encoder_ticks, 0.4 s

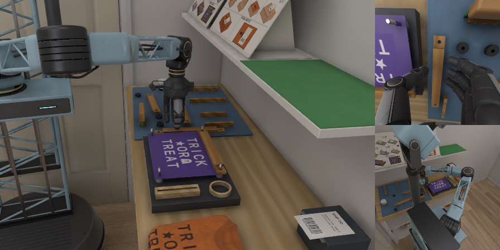R joints -23 75 84 109 -79 82 -39, 243 598 64, 6 -1 -100, -98 18 -6, 40, tips 0 -33 176, 30 31 178, 0 31 178, -30 31 178. Torso joints 465. Base. Camera 1330 225 621, -83 32 -45, 34 94 4
1790,2898,3008,3292,1147,2986,1604,40,0,-33,176,30,31,178,0,31,178,-30,31,178,465,0,0,2048

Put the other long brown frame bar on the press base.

1786,2918,2988,3295,1121,2972,1611,41,0,-34,175,30,31,178,0,31,178,-30,31,178,466,0,0,2048
